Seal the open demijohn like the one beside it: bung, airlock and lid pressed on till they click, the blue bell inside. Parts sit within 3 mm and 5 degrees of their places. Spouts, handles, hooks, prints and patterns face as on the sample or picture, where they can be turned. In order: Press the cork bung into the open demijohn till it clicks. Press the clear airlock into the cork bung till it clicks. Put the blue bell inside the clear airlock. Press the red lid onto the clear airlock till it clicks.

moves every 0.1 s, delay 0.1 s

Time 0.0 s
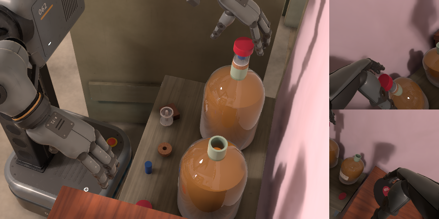C553 R465684352500600500594500465096t517487622i529606624m506607625r482607621e376697363 L547702446500600500407500536096t517513622i529394623m506393625r482393621e510665543

hold
L500495500
L500489500
L494481498
L487474494500501500500m500501500r500501500
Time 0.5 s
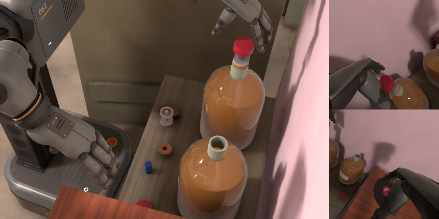C553 R465684352500600500594500465096t517487622i529606624m506607625r482607621e376697363 L546697445500600500407500536096t517513622i529394623m506393625r482393621e510663542

L476477487500502499500t500495502i499506501m500506500r501506500
L464486479499503499500t500489502i499511501m500512500r501512500
L460502475i499511501m500512500r501512500
L462520476500502499500t500489500i499512500m500512500r501512500
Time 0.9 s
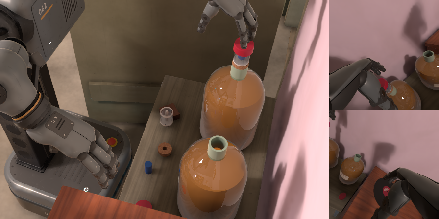C553 R465684352500600500594500465096t517487622i529606624m506607625r482607621e376697363 L532691437501600499408501538083t517504624i528404625m506404625r483404621e509659536

L467533480t500490500i499512500m500512500r501512500
L471540485500501500500t500490500i499510500m500510500r500505500
L474543489t500495500i500504500m500505500r500505500
L476545491499501500500t500496500i500502500m500503500r500503500
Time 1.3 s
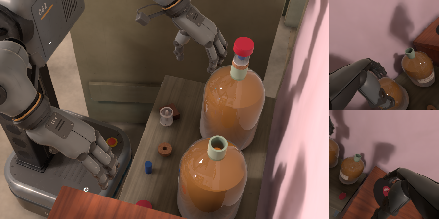C553 R465684352500600500594500465096t517487622i529606624m506607625r482607621e376697363 L518708430502600500408502540060t517493624i527416625m506416625r484413621e510663529

L478547492t500497500m500501500
L480548493500501499500t500497500i500503500m500502500
L482549494t500487499i499508499m500505499
L484549496500501500500t500498500i500502500m500501500
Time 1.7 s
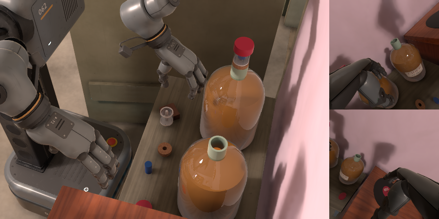C553 R465684352500600500594500465096t517487622i529606624m506607625r482607621e376697363 L509729427503600499409503541052t517488624i527420625m506418624r484416621e512670523

L486550497t500502500i500497500m500499500
L488551497
L490551497
L491551498499501499500
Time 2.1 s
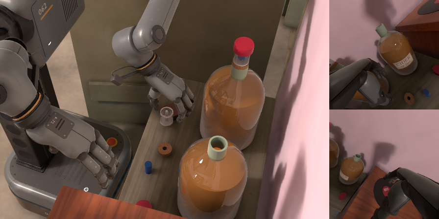C553 R465684352500600500594500465096t517487622i529606624m506607625r482607621e376697363 L503752426502600499409502542055t517489624i527417625m506417624r484416621e512680517

L493550499
L495548499
L498541500500500500500
L499533500
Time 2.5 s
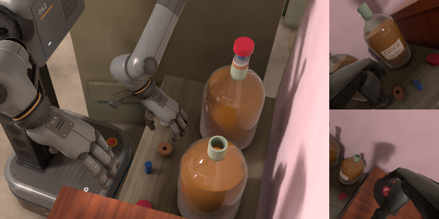C553 R465684352500600500594500465096t517487622i529606624m506607625r482607621e376697363 L501773425503600499410503543056t517489624i527417625m506417624r484416621e512690512

L500524500
L499516500
L500508500
L500503500
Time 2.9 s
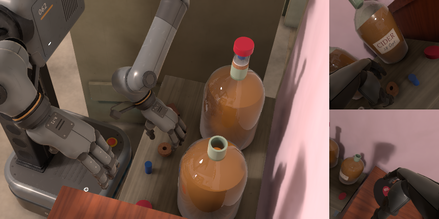C553 R465684352500600500594500465096t517487622i529606624m506607625r482607621e376697363 L501781425503600499410503543056t517489624i527417625m506417624r484416621e511694510

hold
hold
hold
L500506501e500507502
L500514501
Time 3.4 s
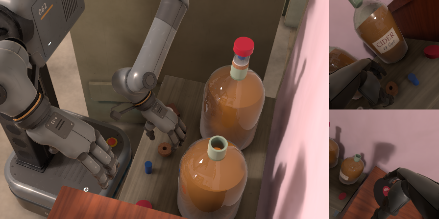C553 R465684352500600500594500465096t517487622i529606624m506607625r482607621e376697363 L501782425503600499410503543056t517489624i527417625m506417624r484416621e511696510

L500519501
L501520501t500497500i500503500m500503500r500503500
L500516501t500492500i499508500m500508500r501508500
L500511501t500488500i499512500m500512500r501512500
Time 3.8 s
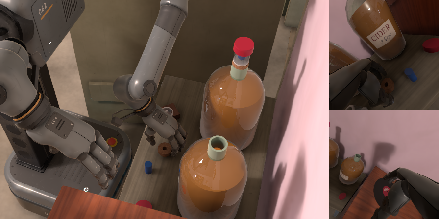C553 R465684352500600500594500465096t517487622i529606624m506607625r482607621e376697363 L501790425503600499410503543050t517487624i527420625m506420624r484419621e510700509

L500505500t500489500i499512500m500512500r501512500
L500501500t500498500i500502500m500501500r501506500
L500500500t501488497i500506498m500502499r500504500
Lt502475493i499512497m500504498
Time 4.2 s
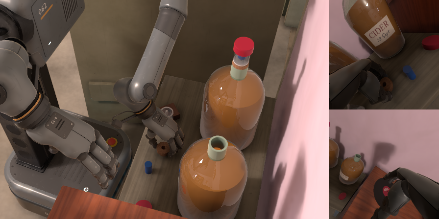C553 R465684352500600500594500465096t517487622i529606624m506607625r482607621e376697363 L501792425503600499410503543036t517480624i526427625m506427624r485430621e510701509

Lt503469490i499517495m500508497
Lt503472491m500509497
Lt504471491i498520495m500512497r500503500
hold
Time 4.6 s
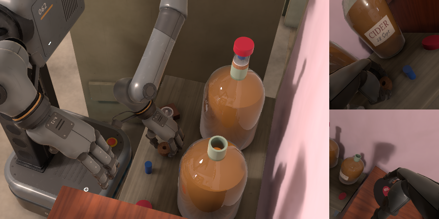C553 R465684352500600500594500465096t517487622i529606624m506607625r482607621e376697363 L501792425503600499410503543033t516476623i526427624m506427624r486432621e510701509

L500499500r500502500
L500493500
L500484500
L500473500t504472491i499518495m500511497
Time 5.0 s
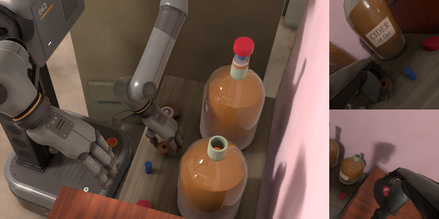C553 R465684352500600500594500465096t517487622i529606624m506607625r482607621e376697363 L501788425503600498410503543032t516477623i526428624m506427625r486434621e510699510

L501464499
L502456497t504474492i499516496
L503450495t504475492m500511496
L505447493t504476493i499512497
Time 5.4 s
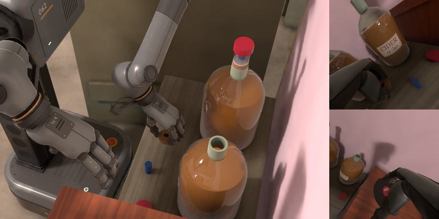C553 R465684352500600500594500465096t517487622i529606624m506607625r482607621e376697363 L502770424503600498410503543031t517476623i526431624m506427625r486434621e512688512

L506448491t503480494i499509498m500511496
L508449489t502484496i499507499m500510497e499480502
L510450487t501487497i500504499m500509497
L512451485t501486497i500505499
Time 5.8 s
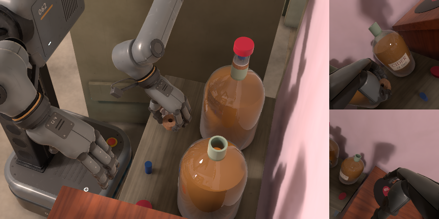C553 R465684352500600500594500465096t517487622i529606624m506607625r482607621e376697363 L506747419503600499410503543031t518476623i525432624m506427625r486434621e511678513

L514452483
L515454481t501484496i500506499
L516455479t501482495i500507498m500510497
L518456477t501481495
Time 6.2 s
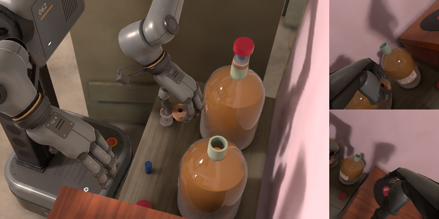C553 R465684352500600500594500465096t517487622i529606624m506607625r482607621e376697363 L512726411503600499410503543031t517477623i525432624m506427625r486434621e509671509

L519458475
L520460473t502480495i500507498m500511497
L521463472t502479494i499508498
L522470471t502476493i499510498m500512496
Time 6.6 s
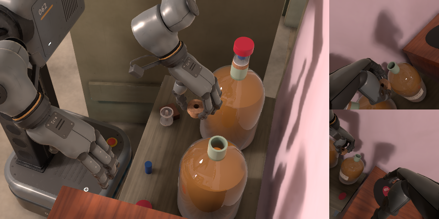C553 R465684352500600500594500465096t517487622i529606624m506607625r482607621e376697363 L522708399503600499410503543030t517476623i525432624m506427625r486434621e503665499

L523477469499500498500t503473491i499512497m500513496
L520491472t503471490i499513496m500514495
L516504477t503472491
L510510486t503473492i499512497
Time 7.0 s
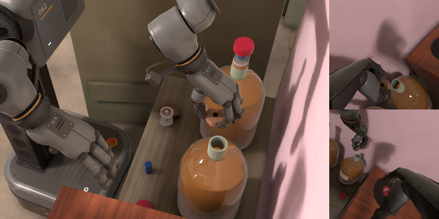C553 R465684352500600500594500465096t517487622i529606624m506607625r482607621e376697363 L530703386504600499410504543030t517476623i525432624m506426625r486434621e493666486

L505509493t503475492i499511497
L503506498t502479494i500508498m500512496
L501503500500500499500t501487497i500504499m500509497
Lt501488497i500503499
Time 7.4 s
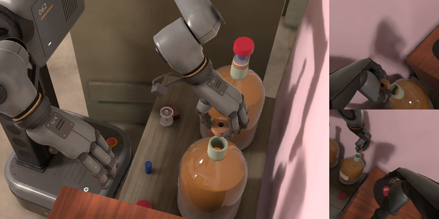C553 R465684352500600500594500465096t517487622i529606624m506607625r482607621e376697363 L532706385505600499410505543030t517476623i525432624m506426625r486434621e492668484

Lt501489497
Lt501488497
Lt501483496i500507499m500511497
Lt502481496
Lt502480495i500508499m500512497r500501500
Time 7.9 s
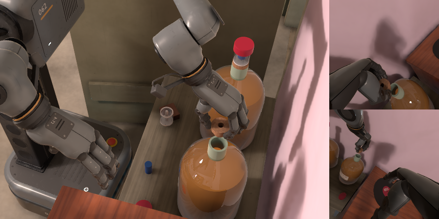C553 R465684352500600500594500465096t517487622i529606624m506607625r482607621e376697363 L532706385505600499410505543031t517476623i525432624m506427624r486434621e492668484

L500501500t502480495
L500504498m500513496
L500509497501500500500t502481495
L500513496t501482496m500512496
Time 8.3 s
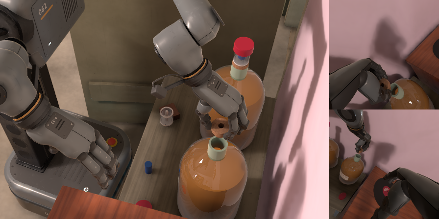C553 R465684352500600500594500465096t517487622i529606624m506607625r482607621e376697363 L532707384505600499410505543030t517476623i525432624m506426625r486435621e491669483

L500515495501500499500t501483496i500507498
L499514496
L500511499t501487497i500504499m500509498
L500508500t500496499i500501500m500503499
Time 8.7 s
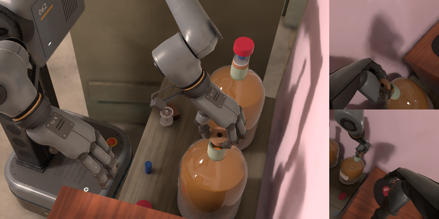C553 R465684352500600500594500465096t517487622i529606624m506607625r482607621e376697363 L532713382506600501410505543030t517476623i525432624m506427625r486435621e490672481

L500507500t500501500i500499500m500499500r500499500
Lt500501500i500499500m500499500r500498500
Lt500501500i500498500m500498500r500497500
Lt500502500i500498500m500498500r500497500
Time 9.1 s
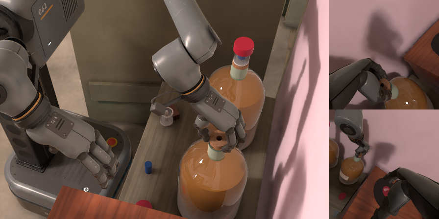C553 R465684352500600500594500465096t517487622i529606624m506607625r482607621e376697363 L531715382506600500410505543034t516478623i526430624m506425625r486434621e491672481

Lt500506500i501493500m500494500r499493500
Lt500509500i501491500m500493500r499489500
Lt500507500m500496500r499489500
Lm500500499
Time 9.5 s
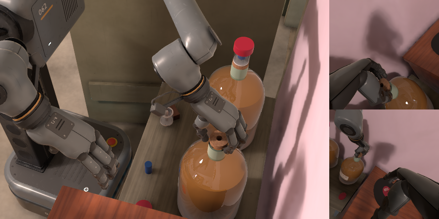C553 R465684352500600500594500465096t517487622i529606624m506607625r482607621e376697363 L531716382506600501410505543048t516485623i526423624m506419625r485424621e491672481

L500499501t500501500i500498500m500502500
L501496502500500501500
L502491505499500502500
L502488507499500502500
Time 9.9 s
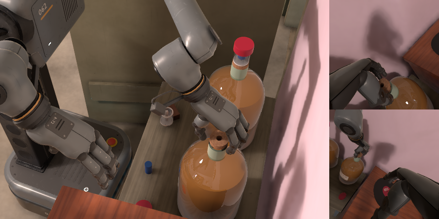C553 R465684352500600500594500465096t517487622i529606624m506607625r482607621e376697363 L532715383505600500410504543051t516487623i527420624m506420625r484420621e492671482

L502488507499500502500
L501492504
hold
L499499500
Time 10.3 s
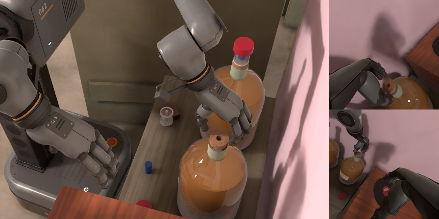C553 R465684352500600500594500465096t517487622i529606624m506607625r482607621e376697363 L532710385503600499410503543051t516487623i527420624m506420625r484420621e493670484

Lt500497500i500503500m500503500r500503500
Lt500491500i499508500m500509500r501508500
Lt500488500i499512500m500512500r501512500
Lt500489500i499512500m500512500r501512500
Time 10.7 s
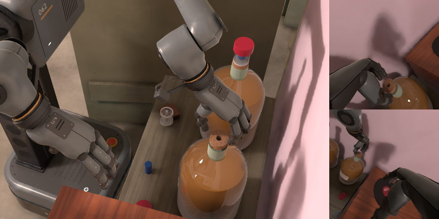C553 R465684352500600500594500465096t517487622i529606624m506607625r482607621e376697363 L532710385503600499410503543040t516482623i526425625m506426625r485425621e493670484

Lt501490500i499511500r501511500
Lt500492500i500505500m500506500r500506500
Lt500497500i500504500r500504500
Lt500497500
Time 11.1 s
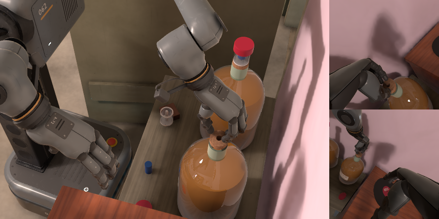C553 R465684352500600500594500465096t517487622i529606624m506607625r482607621e376697363 L532710385503600499410503543018t517471624i525436625m506436625r486437621e493670484

Lt501498499i500503499m500502499
Lt501491498i500506499m500504499
L500501500t500499500i500499500m500501500
L500506500i500498501
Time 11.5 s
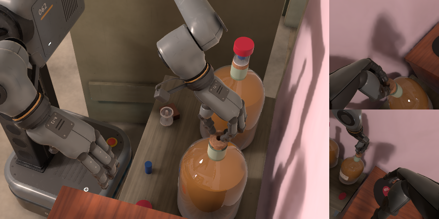C553 R465684352500600500594500465096t517487622i529606624m506607625r482607621e376697363 L532710385503600499410503543009t517466622i525441624m506440624r486438621e493670484

L500511500m500498500
L500513500
L501515500
L502517500t500502501m500498501
